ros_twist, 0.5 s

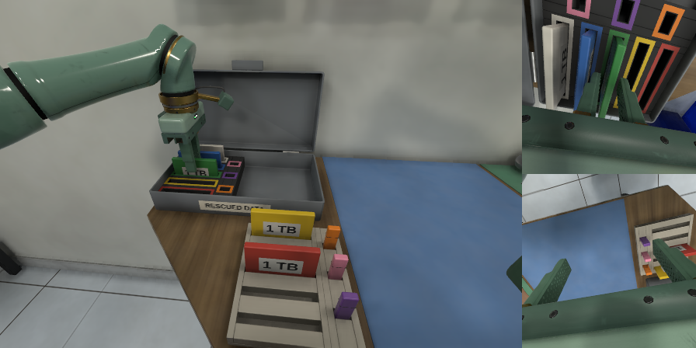R 377 -165 231, 0 0 -100, 0 100 0, 110. L 714 199 64, 0 -1 -100, -100 -1 0, 24. Base. Head 6 34. Camera 317 9 316, 82 8 -56, 10 -100 0

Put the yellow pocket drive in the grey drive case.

right_twist: {linear: {x: 0.000, y: 0.000, z: 0.000}, angular: {x: 0.00, y: 0.00, z: 0.00}}
right_gripper: {position: 0.110}
left_twist: {linear: {x: -0.007, y: -0.008, z: 0.058}, angular: {x: 0.00, y: 0.00, z: 0.00}}
left_gripper: {position: 0.024}
cmd_vel: {linear: {x: 0.000, y: 0.000}, angular: {z: 0.000}}
head: {pan: 0.00, tilt: 0.00}
